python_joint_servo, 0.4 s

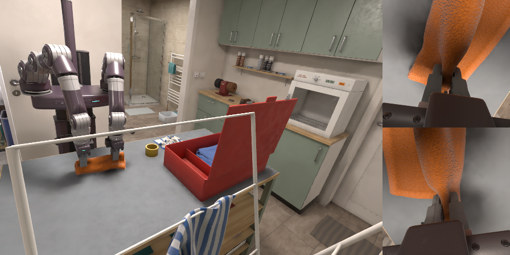R joints -15 67 -6 95 4 33 -78, 458 -70 901, -15 0 -99, 99 -1 -15, 14. L joints -14 67 -3 89 5 38 -80, 462 72 900, -20 -1 -98, -98 0 20, 17. Torso joints 820. Base. Camera 1334 -204 1462, -70 61 -38, 61 78 13
right.servo_j([-0.270, 1.161, -0.108, 1.662, 0.074, 0.567, -1.357])
right.gripper.move(0.014)
left.servo_j([-0.252, 1.167, -0.055, 1.555, 0.094, 0.665, -1.399])
left.gripper.move(0.017)
torso.move(0.820)
base.move(0.000, 0.000, 0.000)

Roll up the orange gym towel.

right.servo_j([-0.292, 0.988, -0.080, 1.843, 0.006, 0.409, -1.275])
right.gripper.move(0.012)
left.servo_j([-0.270, 0.989, -0.024, 1.737, 0.051, 0.508, -1.347])
left.gripper.move(0.014)
